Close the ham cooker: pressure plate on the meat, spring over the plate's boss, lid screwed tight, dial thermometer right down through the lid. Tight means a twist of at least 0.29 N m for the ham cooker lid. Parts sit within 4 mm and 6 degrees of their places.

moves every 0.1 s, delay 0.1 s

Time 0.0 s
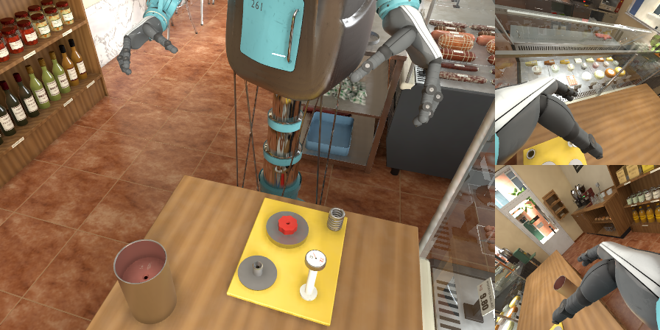C541 R444597456546527415411517458096t515488623i521606624m504606625e433601576 L556571371447561441415462537096t515512623i521394624m504394625e628526424

hold
B501497500
B504488500
B508477500
B513466500
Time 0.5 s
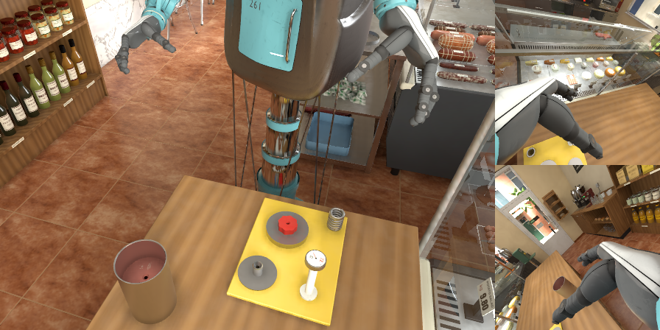C541 R442596457546527415411517458096t515488623i521606624m504606625e431601577 L553571372447561441415462537096t515512623i521394624m504394625e626526425

B516457500
B518450500
B520445500
B521442500
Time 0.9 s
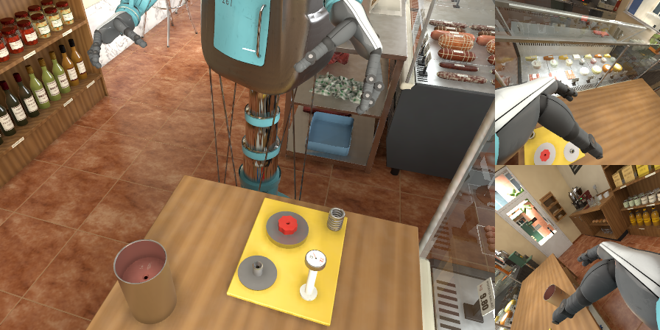C541 R421597465546527415411517458096t515488623i521606624m504606625e412601584 L532571380447561441415462537096t515512623i521394624m504394625e607526433

B522441499
B521443499
B520447500
B517453500
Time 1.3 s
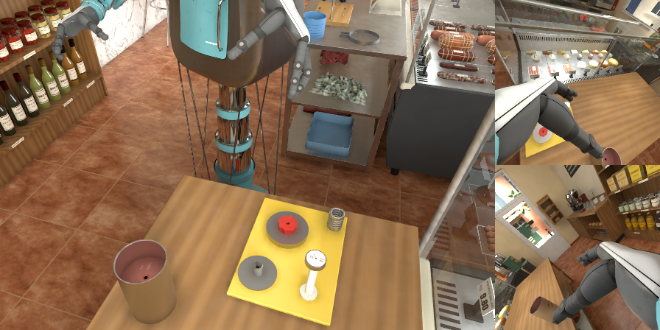C541 R392597477546526415411518458096t515488623i521606624m504606625e381601597 L503571392447561441415463538096t515512623i521394624m504394625e575526445

B514461500
B511470500
B507480500
B503491500
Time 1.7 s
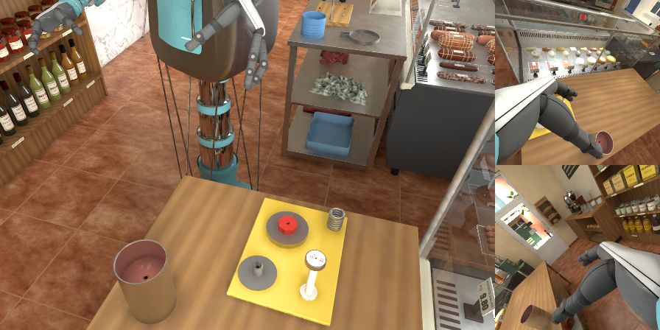C541 R378597482546526415411518458096t515488623i521606624m504606625e368601602 L489570397447561441415463537096t515512623i521394624m504394625e563526450

B502498503
B504497509
B507492516
B511486524
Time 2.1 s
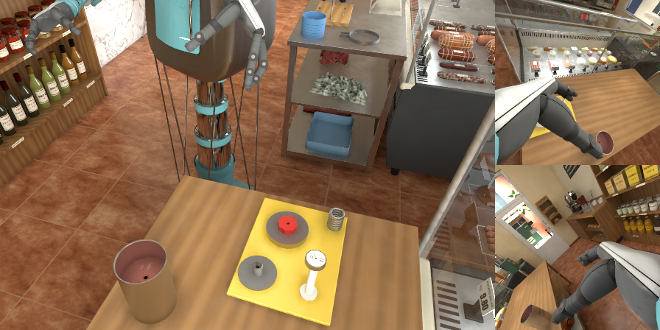C541 R378596481547527416412517456096t515488623i521606624m504606625e364601601 L491571397448561440415462536096t515512623i521394624m504394625e561526452

B515482531
B518479538
B521476545
B523473551
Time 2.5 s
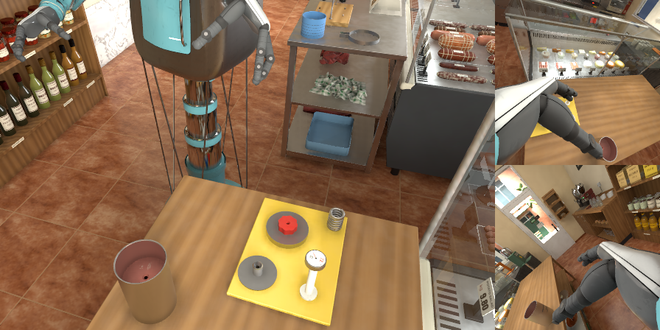C541 R374597470557527422418517445096t515488623i521606624m504606625e345601587 L496571401456561434411462525096t515512623i521394624m504394625e559526464

B526471556
B529468561
B531466565
B533464569
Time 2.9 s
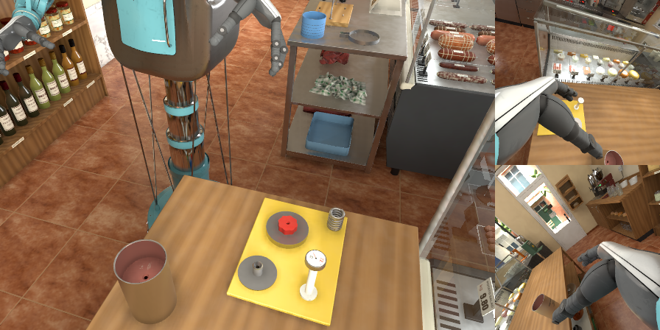C541 R370597452571526435430517431096t515488623i521606624m504606625e320601562 L503571408469561427408462508096t515512623i521394624m504394625e554526482

B535463573
B537461577
B538460579
B538460579
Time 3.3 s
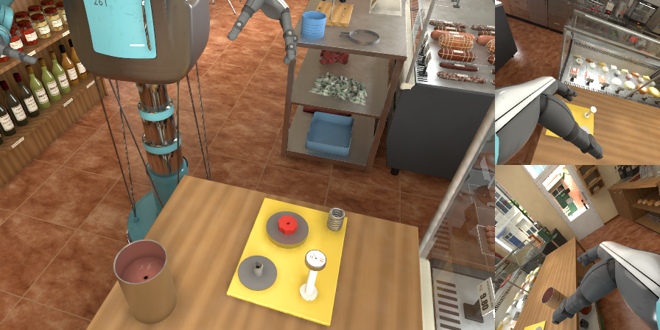C541 R371597432583526451445517418096t515488623i521606624m504606625e302601534 L510571417485561422408462489096t515512623i521394624m504394625e546526497

B538459580
B538459581
B538459580
B538460578
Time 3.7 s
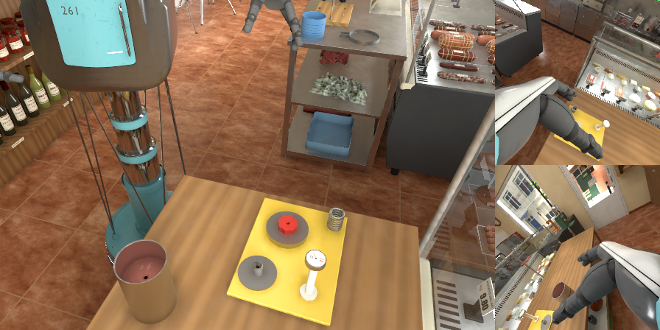C541 R378597407593526476471517406096t515488623i521606624m504606625e282601479 L516571431507561421415462463096t515512623i521394624m504394625e526526520

B537461576
B535462574
B533464571
B532466567
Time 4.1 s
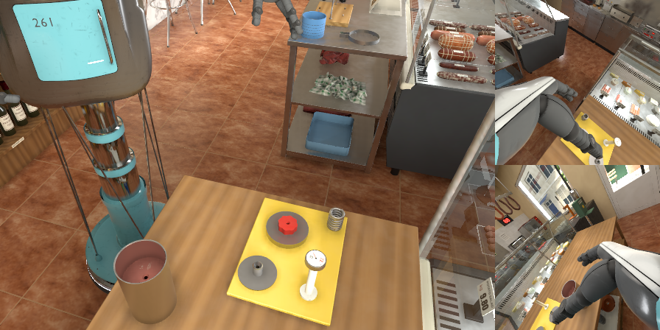C541 R389597387596526498493517402096t515488623i521606624m504606625e279601436 L518571443525561425426462445096t515512623i521394624m504394625e507526532

B530468562
B527470557
B524473551
B521476545
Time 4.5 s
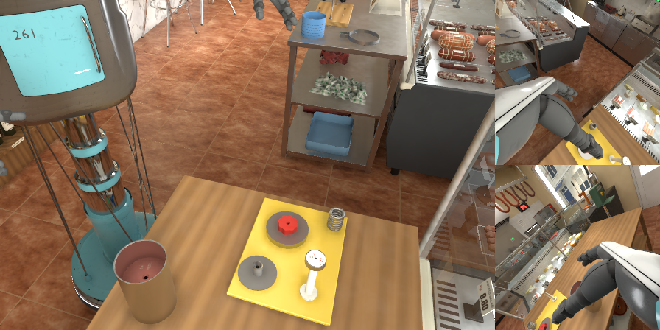C541 R401597374595526516511518402096t515488623i521606624m504606625e284601402 L517571452538561431437462432096t515512623i521394624m504394625e490526538

B517480539
B514483533
B512486526
B509490518
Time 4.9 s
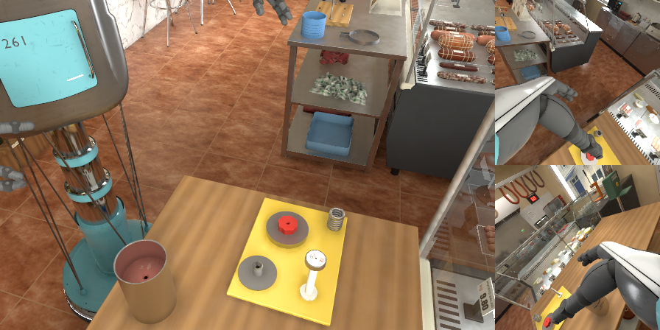C541 R409597368593526526521517404096t515488623i521606624m504606625e289601383 L516571458546561435445462426096t515512623i521394624m504394625e480526540

B505494511
hold
hold
hold
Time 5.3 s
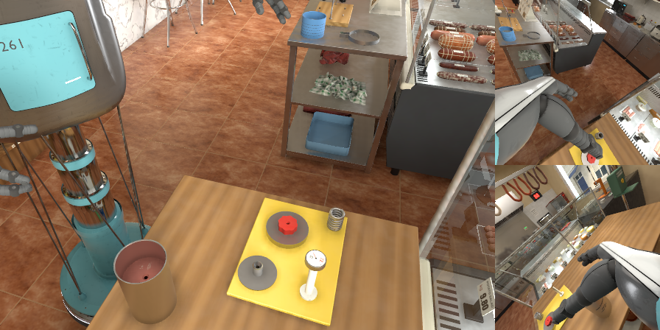C541 R410597367592526527523517404096t515488623i521606624m504606625e291601380 L516571459547561436446462425096t515512623i521394624m504394625e479526540

hold
hold
hold
hold
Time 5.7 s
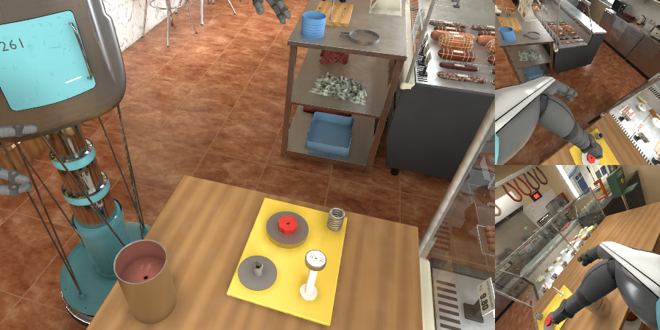C541 R410597367592527527523517404096t515488623i521606624m504606625e290601380 L516571458547561436446462425096t515512623i521394624m504394625e479526540

L500501500
R500505500e503513507 L500505500e501507500
R500512500e506528513 L500512499e502516500
R500519500e507538516 L500519500e502523500
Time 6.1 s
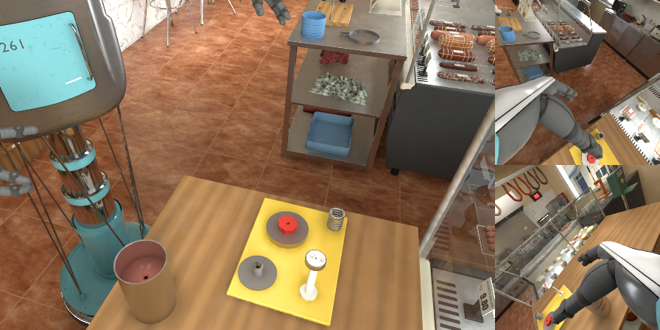C541 R410599367592526527523518404096t515488623i521606624m504606625e291607383 L516573458547561436446462425096t515512623i521394624m504394625e479529540

R501525499e508540517 L501524500e503527500
R501527499e507538516 L501526500e503527499
R500525500e506534513 L500525500e502526499
R500521500e506532510 L500522500e501524499
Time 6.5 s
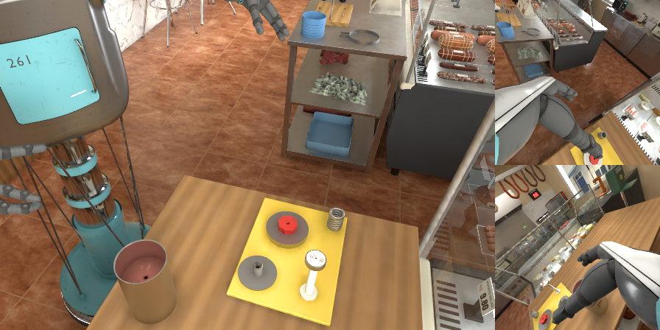C541 R410610367592527528523518404096t515488623i521606624m504606625e294622389 L516584458547561436446462425096t515512623i521394624m504394625e480540540

R500521500e506531509 L500521499e501524499
R500522500e506531509 L500522500e501524499
R500522500e507531510 L500522500e501524500
R500520500e508531510 L500520500e500522500
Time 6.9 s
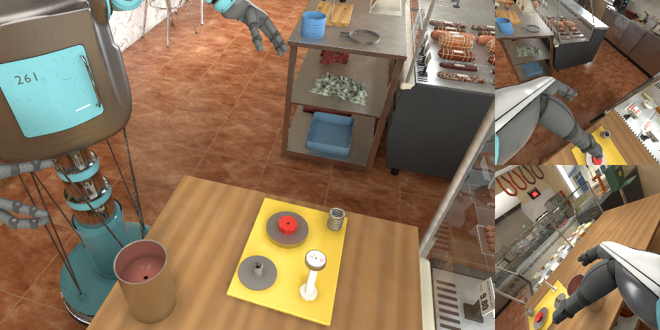C541 R410618367592526527523518404096t515488623i521606624m504606625e296632392 L516592458547561436446462425096t515512623i521394624m504394625e480548540

R500519500e509531510 L500519500e500521500
R500515500e511530508 L499515501e498519501
R500508501e511523508 L499508501e498513501
Re508511507
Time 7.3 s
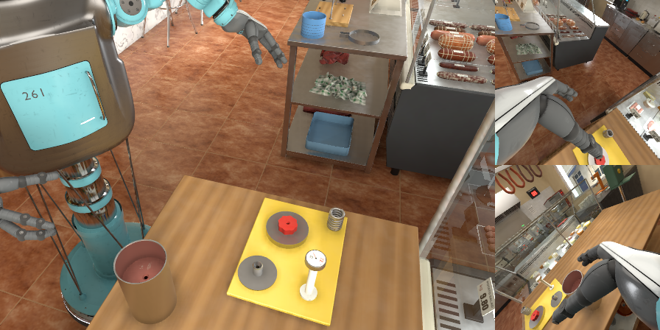C541 R410626367592527527523518404096t515488623i521606624m504606625e301648397 L516600458547561436446462425096t515512623i521394624m504394625e480558540

hold
hold
hold
hold
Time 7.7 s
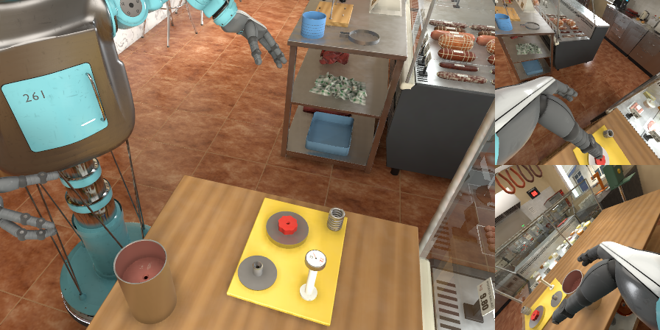C541 R410625367592527527523517404096t515488623i521606624m504606625e302648398 L516599459547561436446462425096t515512623i521394624m504394625e480558540

hold
L499502499499500501500
L498506496497500505500
L496512492494500509500
L494517488491500514500
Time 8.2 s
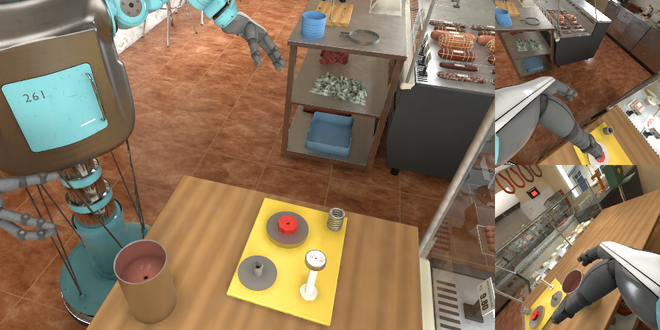C541 R410625367592527527523517404096t515488623i521606624m504606625e302648398 L515602457543561433449455427096t515512623i521394624m504394625e481560540

L491521483488499519500e506514498
L487523477485499523500e507516497
L483523472482498527500e508519496
L479520466479496531500
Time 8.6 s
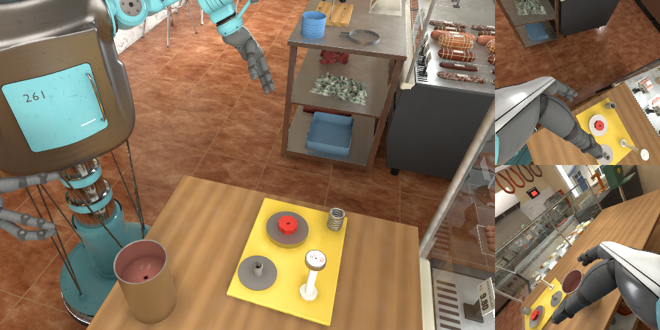C541 R410625367592527527523517404096t515488623i521606624m504606625e302648398 L509611447525556421470427439096t515512623i521394624m504394625e484568539

L477516461476495536500
L477509456473493539500
L479500452472490542500
L483492449471487546500
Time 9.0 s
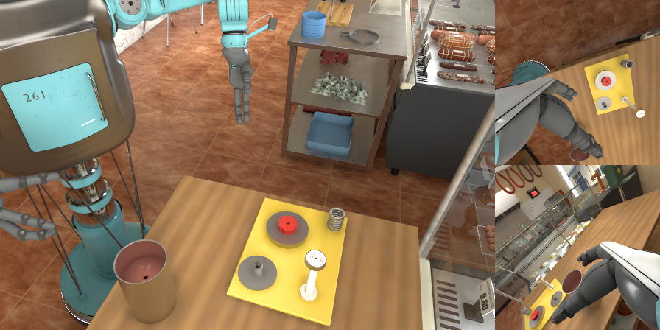C541 R410625367592527527523517404096t515488623i521606624m504606625e302648398 L499614428509531406524407472096t515512623i521394624m504394625e488580535

L492486448470484549500e509535481
L503482448471481552500e508533478
L515481450474478554500e507534474
L527487452477475556500e505535472
